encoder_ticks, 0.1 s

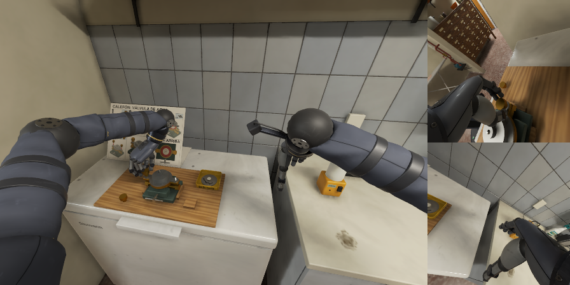R joints 91 17 -74 98 -124 98 -106, 561 5 222, 0 0 -100, 100 0 0, 96, tips 15 -12 123, 21 106 124, 4 106 125, -13 107 122, -28 104 102. L joints 107 53 -121 70 95 -113 162, 495 492 116, 0 0 -100, 87 -50 0, 27, tips 15 -26 124, 23 -67 126, 6 -68 125, -10 -40 66, -21 -39 60. Torso joints 670. Base. Camera 133 36 554, 78 35 -52, 40 -92 0
3083,2239,1205,3158,640,3158,837,96,15,-12,123,21,106,124,4,106,125,-13,107,122,-28,104,102,3264,2647,674,2846,3127,761,3892,27,15,-26,124,23,-67,126,6,-68,125,-10,-40,66,-21,-39,60,670,0,0,2048

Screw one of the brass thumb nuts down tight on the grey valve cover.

3083,2238,1205,3157,640,3158,837,96,15,-12,123,21,106,124,4,106,125,-13,107,122,-28,104,102,3261,2648,674,2848,3126,764,3893,20,15,-27,124,23,-61,126,6,-63,125,-10,-40,65,-21,-39,59,670,0,0,2048
